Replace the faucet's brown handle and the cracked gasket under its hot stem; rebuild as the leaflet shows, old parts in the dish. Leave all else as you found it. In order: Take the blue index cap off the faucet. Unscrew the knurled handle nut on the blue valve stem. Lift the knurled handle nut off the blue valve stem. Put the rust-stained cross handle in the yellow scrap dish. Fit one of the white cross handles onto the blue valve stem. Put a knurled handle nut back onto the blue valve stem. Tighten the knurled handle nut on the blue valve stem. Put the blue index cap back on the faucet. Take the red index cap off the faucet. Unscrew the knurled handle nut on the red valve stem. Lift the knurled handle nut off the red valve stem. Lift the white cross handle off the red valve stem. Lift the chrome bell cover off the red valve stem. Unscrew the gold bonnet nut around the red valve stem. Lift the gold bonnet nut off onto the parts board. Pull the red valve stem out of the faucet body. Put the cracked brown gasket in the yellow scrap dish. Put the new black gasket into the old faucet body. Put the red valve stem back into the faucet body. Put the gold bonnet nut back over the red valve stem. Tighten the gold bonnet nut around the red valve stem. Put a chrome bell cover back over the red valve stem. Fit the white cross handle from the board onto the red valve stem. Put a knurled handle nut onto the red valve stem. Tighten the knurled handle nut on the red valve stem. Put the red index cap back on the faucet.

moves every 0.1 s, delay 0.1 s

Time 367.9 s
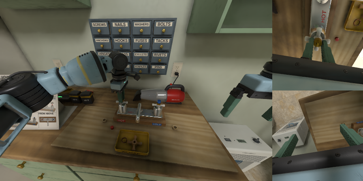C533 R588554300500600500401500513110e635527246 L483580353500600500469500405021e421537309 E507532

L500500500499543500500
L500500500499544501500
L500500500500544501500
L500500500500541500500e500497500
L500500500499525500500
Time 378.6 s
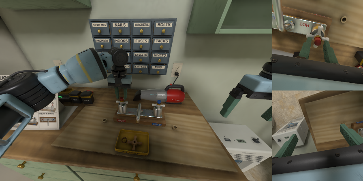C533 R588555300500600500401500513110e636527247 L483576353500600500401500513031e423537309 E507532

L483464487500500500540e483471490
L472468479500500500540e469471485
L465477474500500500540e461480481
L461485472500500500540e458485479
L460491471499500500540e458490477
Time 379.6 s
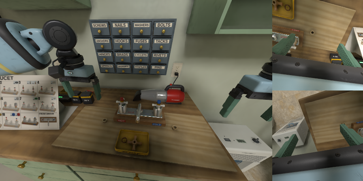C533 R588555301500600500401500513110e636527247 L448556327500600501401500514110e388524290 E507532

L477500483
L488500491
hold
hold
hold
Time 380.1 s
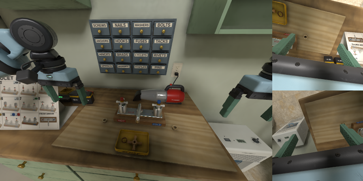C533 R588555301500600500401500513110e636527247 L440556321500600500401500514110e379527283 E507532

L500501500
hold
hold
hold
hold
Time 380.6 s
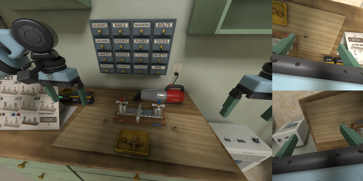C533 R588555301500600500401500513110e636527247 L440556321500600500401500514110e379527283 E507532

hold
hold
hold
hold
hold
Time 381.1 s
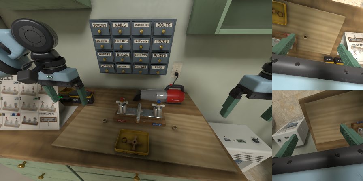C533 R588555301500600500401500513110e636527247 L440556321500600500401500514110e379527283 E507532

done
